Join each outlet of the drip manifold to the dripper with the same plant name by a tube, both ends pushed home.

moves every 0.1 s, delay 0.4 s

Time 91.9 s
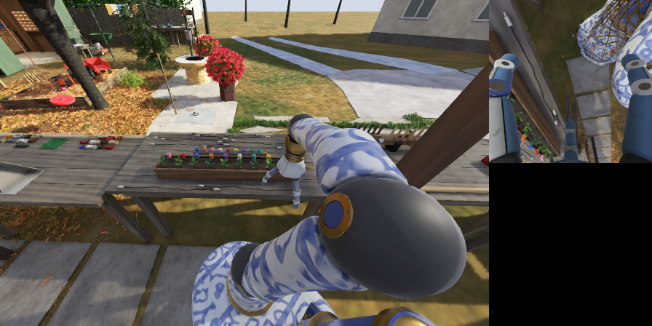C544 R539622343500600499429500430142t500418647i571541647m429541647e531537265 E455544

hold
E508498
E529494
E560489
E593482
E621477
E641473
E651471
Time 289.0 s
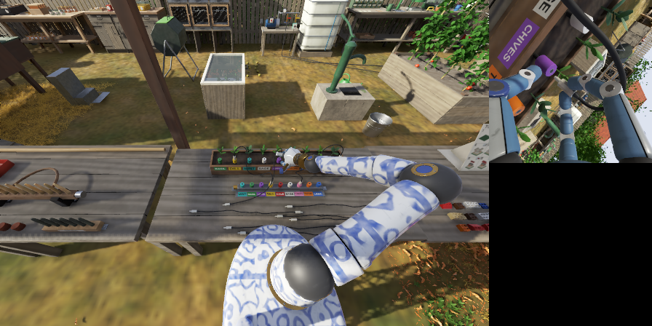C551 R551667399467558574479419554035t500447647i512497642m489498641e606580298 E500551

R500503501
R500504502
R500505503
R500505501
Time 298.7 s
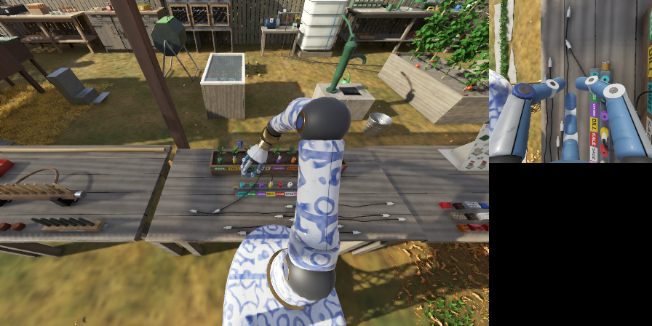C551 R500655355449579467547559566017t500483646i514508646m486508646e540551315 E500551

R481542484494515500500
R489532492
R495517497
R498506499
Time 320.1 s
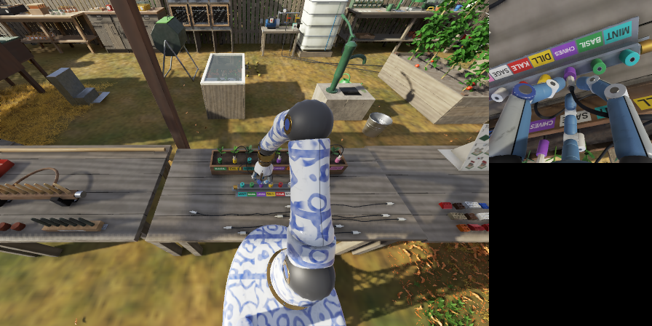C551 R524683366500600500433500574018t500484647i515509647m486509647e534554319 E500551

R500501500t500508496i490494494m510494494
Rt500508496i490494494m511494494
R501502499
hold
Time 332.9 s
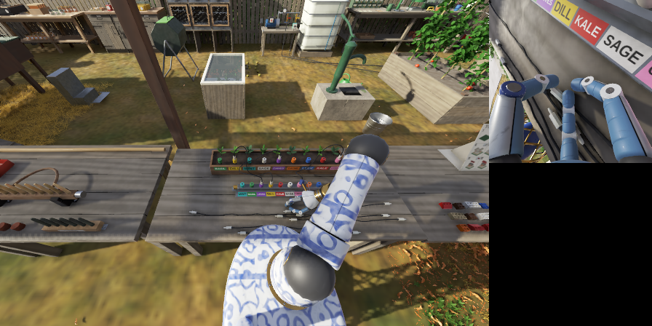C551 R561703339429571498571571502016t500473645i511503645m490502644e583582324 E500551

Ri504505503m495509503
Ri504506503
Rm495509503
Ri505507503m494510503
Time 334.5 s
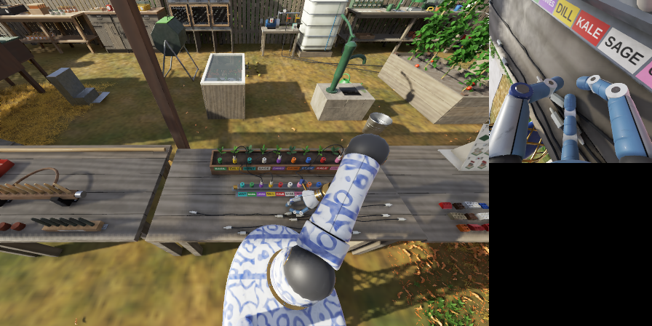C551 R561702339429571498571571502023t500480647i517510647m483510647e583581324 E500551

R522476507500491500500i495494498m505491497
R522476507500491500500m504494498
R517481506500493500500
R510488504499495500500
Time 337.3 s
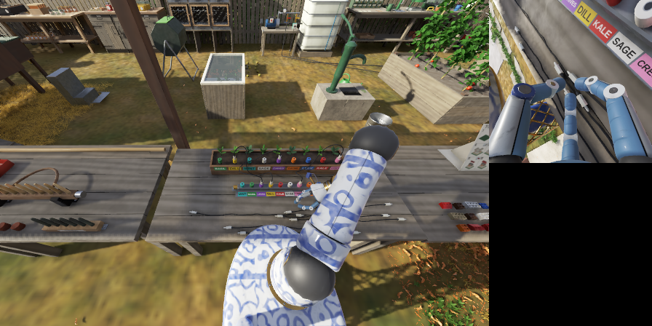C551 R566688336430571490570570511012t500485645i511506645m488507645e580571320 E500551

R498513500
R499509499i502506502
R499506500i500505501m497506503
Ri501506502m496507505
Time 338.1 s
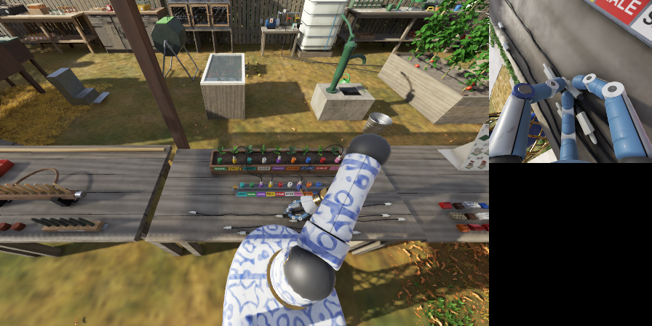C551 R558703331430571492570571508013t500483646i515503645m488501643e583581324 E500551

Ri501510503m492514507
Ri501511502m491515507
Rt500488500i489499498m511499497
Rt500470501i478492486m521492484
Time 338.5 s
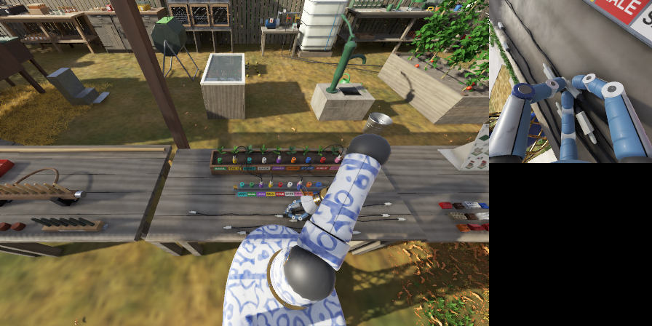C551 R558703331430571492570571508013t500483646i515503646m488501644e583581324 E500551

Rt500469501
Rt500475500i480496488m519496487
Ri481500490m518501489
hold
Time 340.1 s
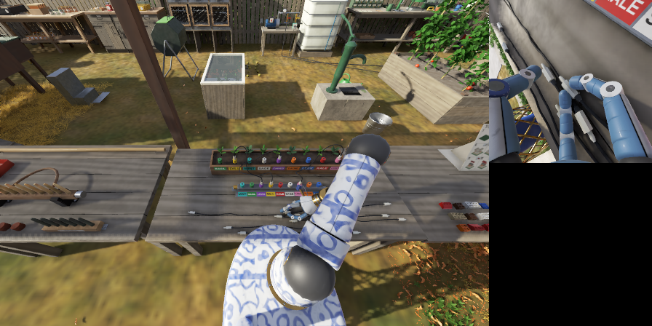C551 R558703331430571493571571507035t500447647i513500643m490497641e583580323 E500551

R497507509501505499500
R499507503
hold
R500501500
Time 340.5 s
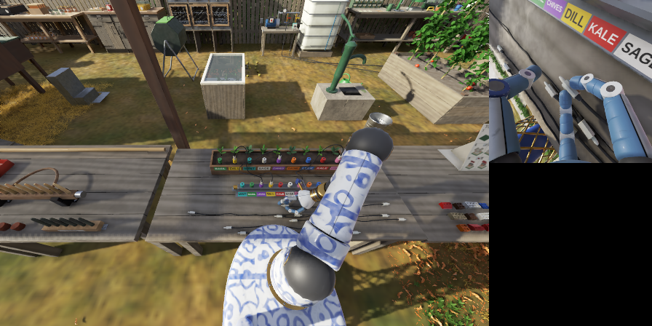C551 R555700339433575502575567497035t500447647i513500644m490497641e580575323 E500551

hold
hold
hold
hold
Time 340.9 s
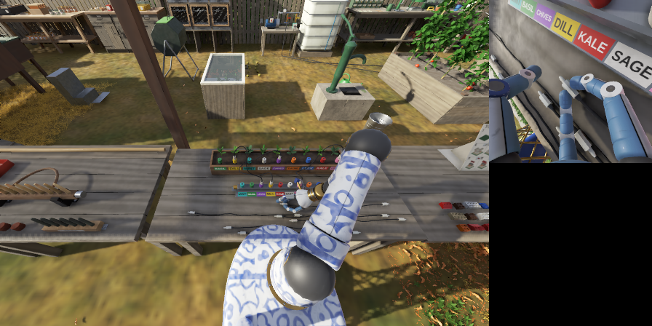C551 R554702341434575505575566494035t500447647i513500644m490497641e580576323 E500551

Rt500502500i501508503m495512506
Rt500508500
Rt500512499
Rt500512500
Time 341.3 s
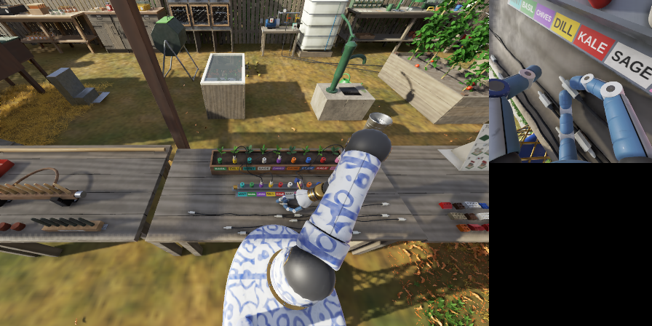C551 R554702341434575505575566495035t500447647i513500644m490497641e580576323 E500551

R500501500t500512500
Rt500512500
Rt500512500
R500500500t500512500i500501500
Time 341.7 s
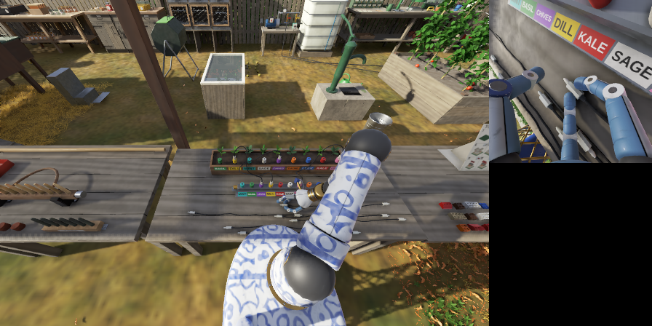C551 R554702341434575505575566495036t500454647i514507646m486507646e580576323 E500551

Rt500512500
Rt500503499i494497498m505498498
Rt500512493i481490488m519490488
Rt500519488i469483476m530483477
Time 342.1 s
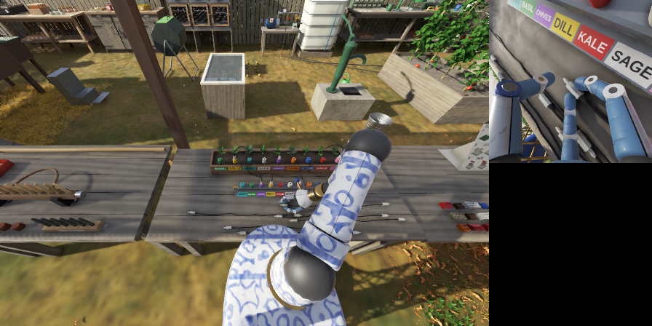C551 R555702341434575505575566495026t500469647i514507646m486508646e580576323 E500551

Rt500517490i472486479m528486480
Rt500509495i472490480m527490481
R500501500t500505497i476495485m524494485
R499501500m523495485
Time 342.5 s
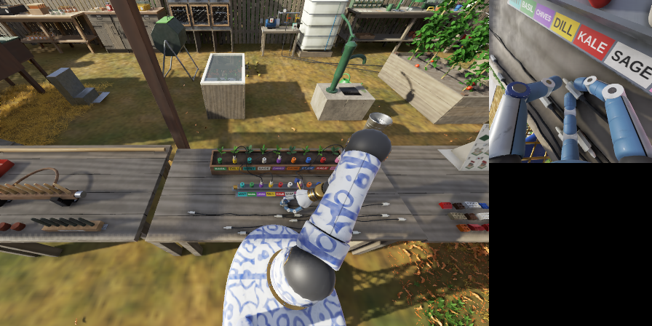C551 R555702341434575505575566495019t500478646i513507646m486507646e580576323 E500551

R497502500t500505498i477496486m523495486
R497502500t500504498m523496487
R498502500i478497487m522496487
R499502500t500503498m521497488
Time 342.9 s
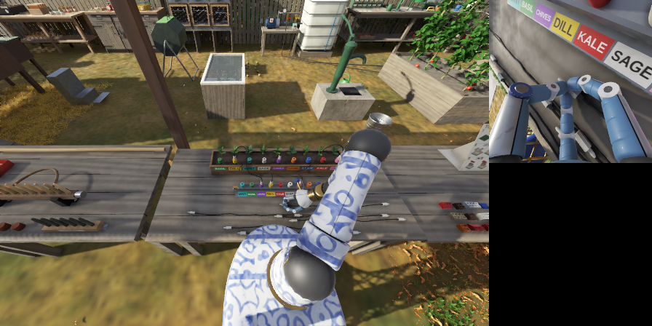C551 R555702341434575505575566495007t500488640i510498643m489499643e580577323 E500551

Ri479498489m520498489
Rt500502499i480499490
Rm519499490
Rt500488501i486500494m513500496
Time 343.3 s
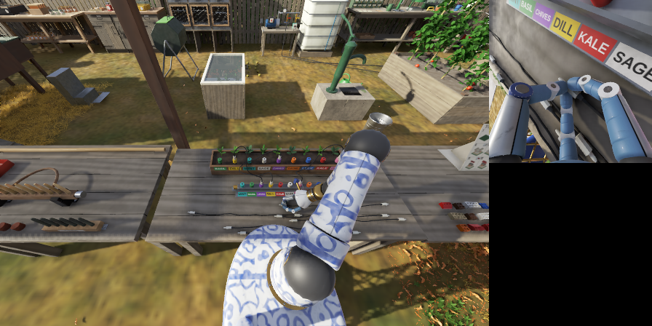C551 R554703341434575505575566495007t500487641i510498643m489499643e580577324 E500551

Rt500470503i480496485m521495484
Rt500470503
Rt500478502i480497486m521496485
Rt500492500m520498487
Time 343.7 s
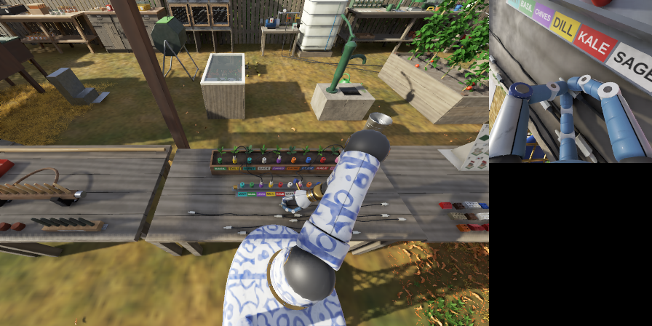C551 R554704341434575505575566495007t500488640i510498643m489499643e580577324 E500551

Ri479500488
Rt500501500
hold
hold
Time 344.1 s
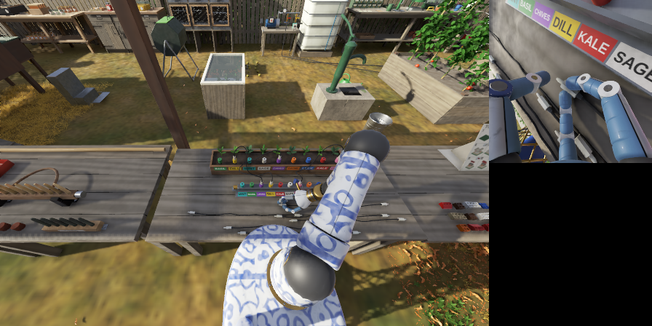C551 R553704341434575505575566494027t500458644i511495641m489497641e580577324 E500551

hold
R499492501
R498486503
R495490506500498499500
R493499509500496500500
R495505507
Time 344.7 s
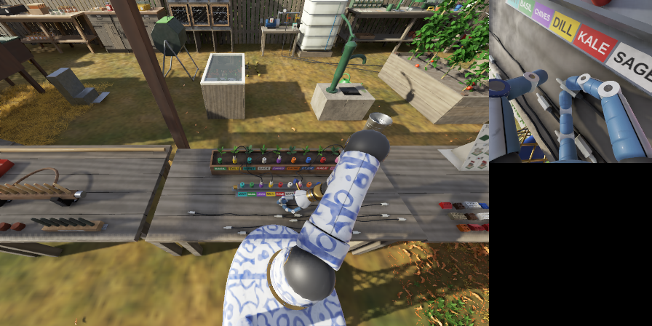C551 R553703341434575505575566494028t500457644i511495641m489498641e580577324 E500551

R498506503
R499504500
hold
R500500500
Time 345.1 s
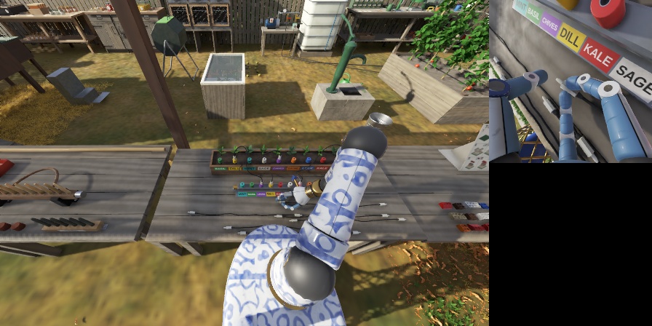C551 R552700344435576503575565497028t500457644i511495641m489498641e577575324 E500551

hold
Rt500500503i501512505m498510505
Rt500505502i503513505m495511505
R500500500t500509503
R500501500t500511501
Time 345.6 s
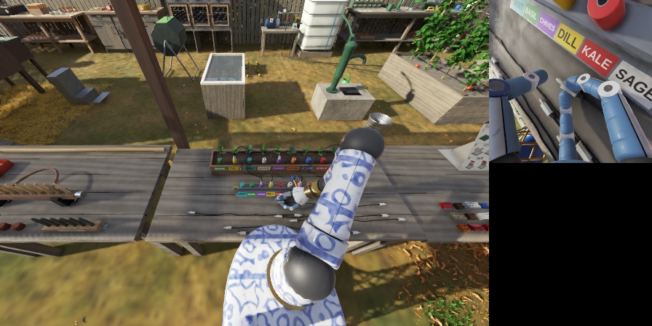C551 R551702344434575503575566497028t500457644i511495641m489498641e578577325 E500551

Rt500511500i501502501
R499501500t500513500
R497502500t500513500m499502501
R497503500t500504500i501501500m500501500
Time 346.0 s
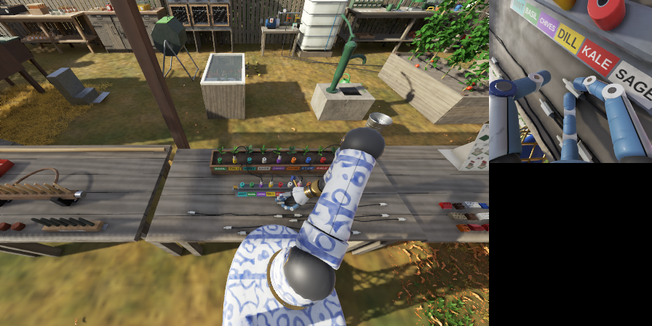C551 R551702344434575503575566497030t500463647i513507646m485507646e578577325 E500551

R498504500t500505496i487494493m512495494
Rt500513491i476488484m523489485
Rt500518489i472486480m527487482
Rt500519488i468485473m532486475
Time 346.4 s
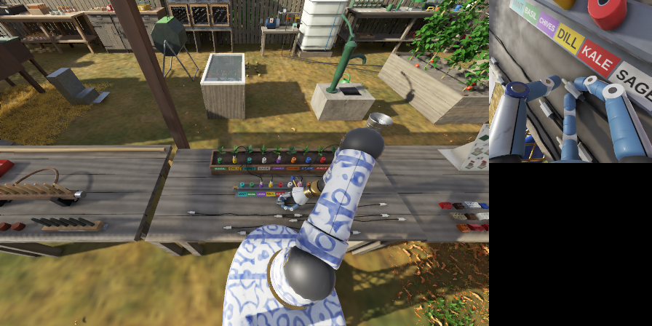C551 R551703344434575503575566497020t500478647i514507646m485507645e578577325 E500551

Rt500514492i469488475
Rt500513493i470491478m530490478
R500501500t500512493i471493478m528491479
R500502500i471494479m527491480
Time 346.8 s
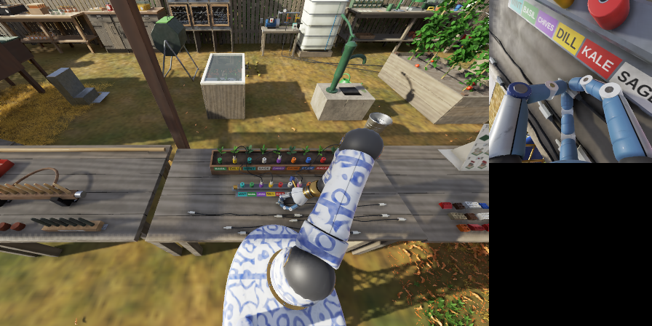C551 R550704344434575503575566497009t500486641i511500643m488501643e578578325 E500551

R500502500t500510494i473496482m526492483
Rt500509494i474497483m525493484
Rt500509495i474498484m524494485
Rt500508495i475498485m523494486
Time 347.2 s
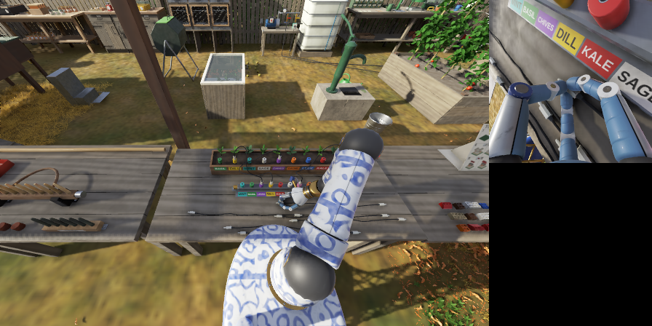C551 R550704344434575503575566497008t500487641i510497642m489500642e578578326 E500551

Rt500492500i487501494m513500496
Rt500471503i480498486m522494484
Rt500471502
Rt500469501
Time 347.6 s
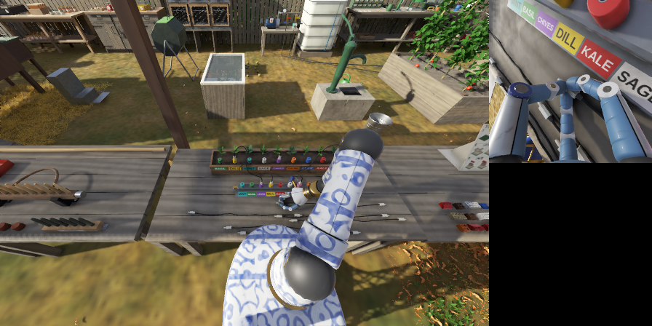C551 R550704344434575503575566497008t500486641i510497642m489499642e578578326 E500551

Rt500488500m520496487
Rt500498500i480500487
hold
Rt500504500
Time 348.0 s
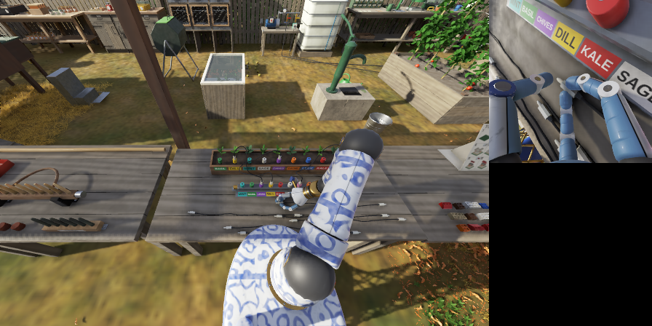C551 R550704344434575503575566497025t500461643i511495641m490498641e578578326 E500551

hold
R500500500
hold
hold
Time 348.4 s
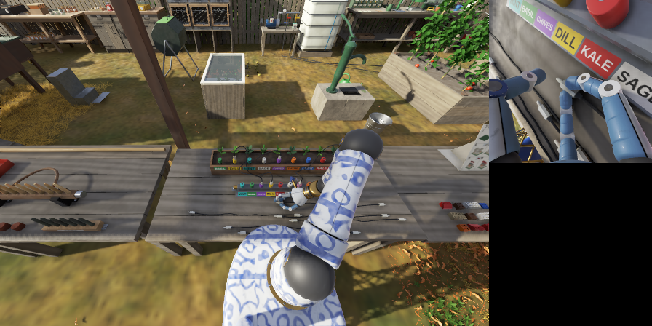C551 R550704344434575503575566497030t500455643i512495641m490498641e578578326 E500551

Rt500503503i503514506m494511506
Rt500509503
Rt500509503
Rt500510501
Rt500511500i501507502
Rt500512500
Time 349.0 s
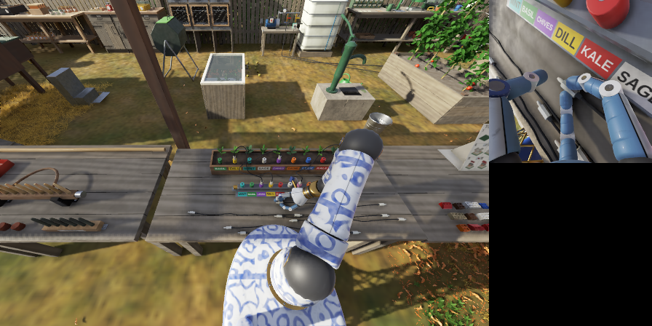C551 R550704344434575503575566497029t500458645i513498642m488500643e578578326 E500551

Rt500512500
Rt500506497i489500496m509500497
Rt500514492i477493486m521493488
Rt500502500i505507502m495507503
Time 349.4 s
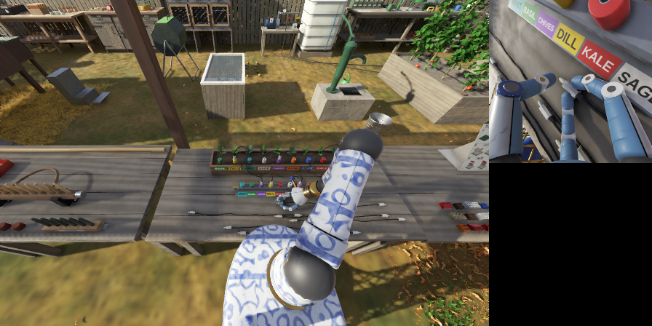C551 R550704344434575503575566497022t500471646i514502645m487502644e578578326 E500551

Rt500499503i507509503m492509504
Rt500494503i496505500m503506501
Rt500502499i487499496m510500497
Rt500505497m511499496
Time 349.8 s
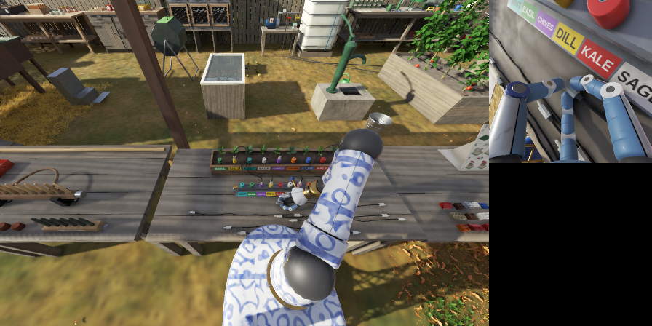C551 R550704344434575503575566497011t500484642i512500644m488501643e578578326 E500551

Rt500500501i505508503m495508503
Ri508510503m493509503
R499500500t500497503i509511503m492510504
R500499500i508511504m492511504
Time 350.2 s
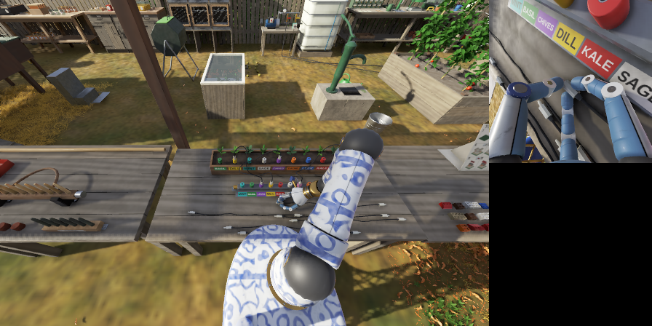C551 R550704344434575503575566497013t500481645i512502644m487501644e578578326 E500551

R500494500i507512504m493512504
R500487500i506512504m494512504
R504483500m496510503
R511481499500500501500i499499500m501500500
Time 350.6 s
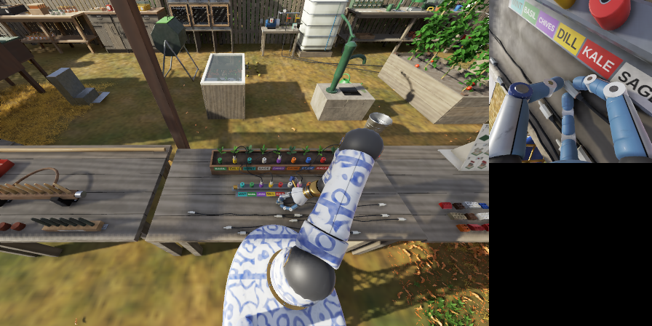C551 R550703344434575503575566497018t500480647i515505644m485504645e578578326 E500551

R519478499500500503500t500501499i497494498m504495498
R526473499500500505500i496494498m504493498
R526474499500499504500i497496499
R520480499500499503500
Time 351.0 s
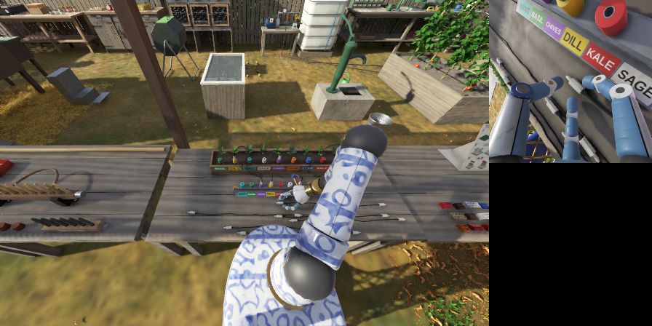C551 R551698344434575503575566497033t500480647i521517648m479517649e576573324 E500551

R511488500i499499500
R505495500
R501499500499500501500
R500500500
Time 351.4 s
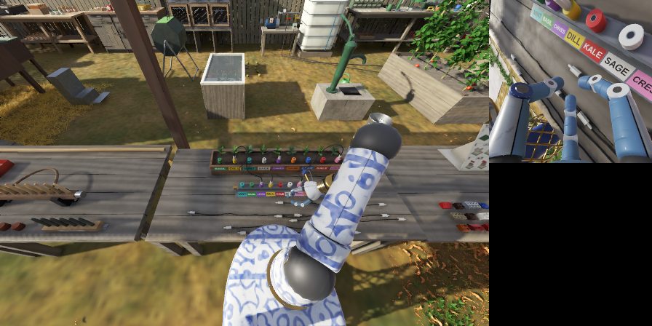C551 R561687344431572503572569498024t500481646i517511647m482510647e578569319 E500551

R500500500500500500500
hold
hold
hold
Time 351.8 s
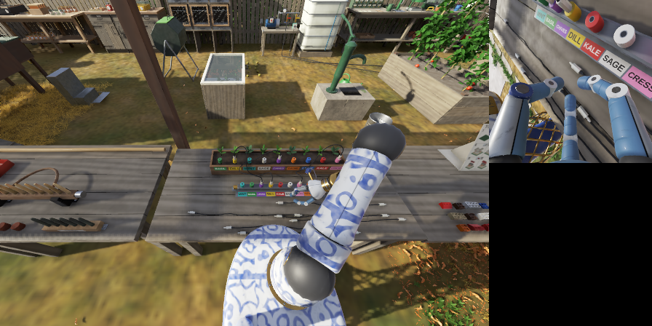C551 R563685344429571503571571497023t500481646i517510647m483510647e579568318 E500551

hold
hold
hold
hold
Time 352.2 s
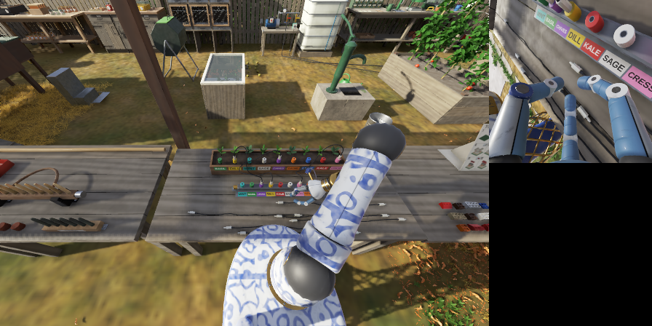C551 R563685344429571503571571497023t500481646i517510647m483510647e579568318 E500551

hold
hold
hold
hold
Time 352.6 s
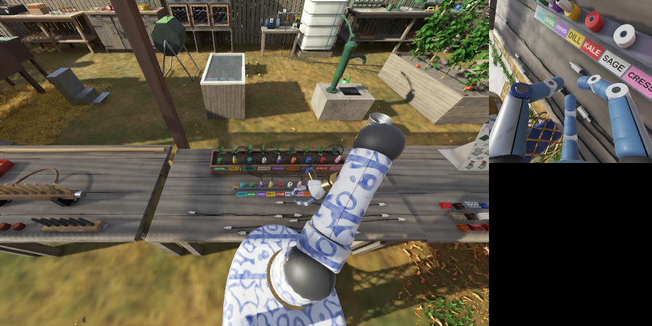C551 R563685344429571503571571497023t500481646i517510647m483510647e579568318 E500551

R493507500t500501501i498498500m503499500
R484514501500499500500t500503499i495497498m505497498
R477521501t500513494i483490490m517490490
R474525501500499500500t500503499i496498498m504498498
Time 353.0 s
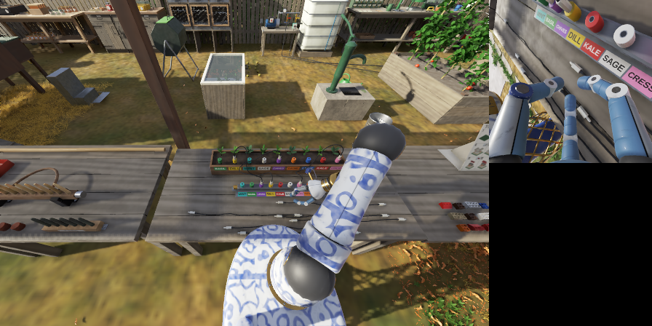C551 R563685344429571503571571497023t500481646i517510647m483510647e579568318 E500551

R477525501t500509496i488493494m512493494
R482524501500499500500t500494504i508505505m493505505
R489520500i507504504
R495516500t500494503
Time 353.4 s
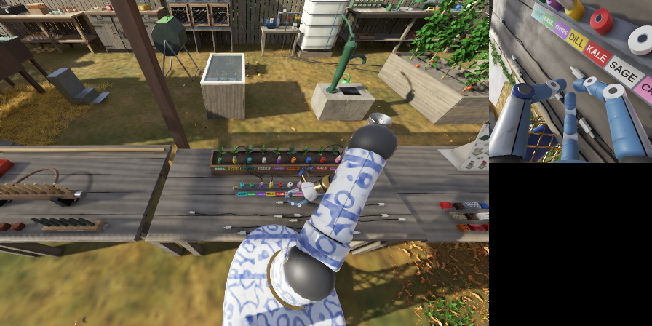C551 R556692344429571502571571498004t500488644i508505642m492504642e579571321 E500551

R499512500
R500509499i506508505
R500504500i502506502m498504501
Rm498506502
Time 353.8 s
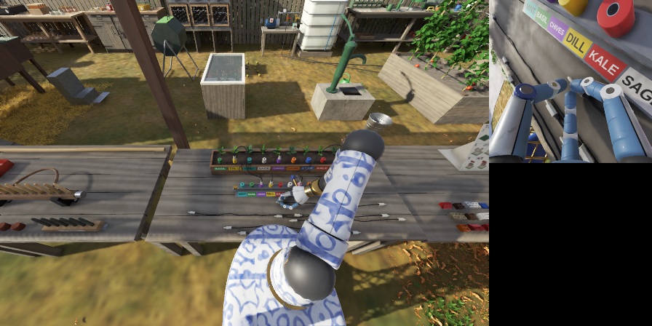C551 R549701345429570501570571499010t500485646i510501643m488507646e579578325 E500551

R499503500i502508503
Ri502509503m497508503
Rt500488500i488498497m512497496
Rt500471501i479493487m521492486
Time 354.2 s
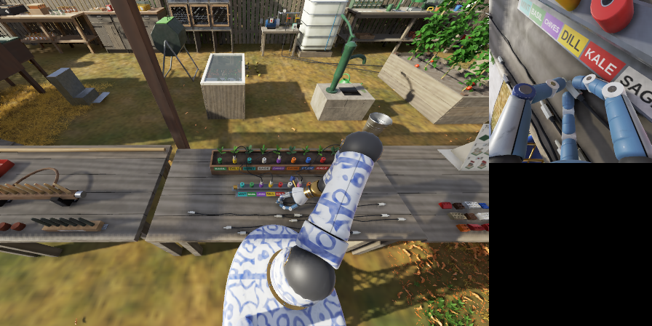C551 R549703345429571501571571499014t500484647i515503645m487503645e580581326 E500551

Rt500470501
Rt500475499i481496488m519495487
Rt500487499i482499490m518498489
Ri482500491m518500490
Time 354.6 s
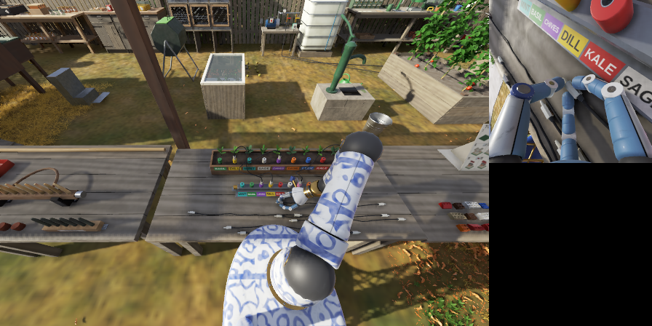C551 R549704345429571501571571499016t500478647i513502645m488502645e580581326 E500551

hold
hold
hold
hold
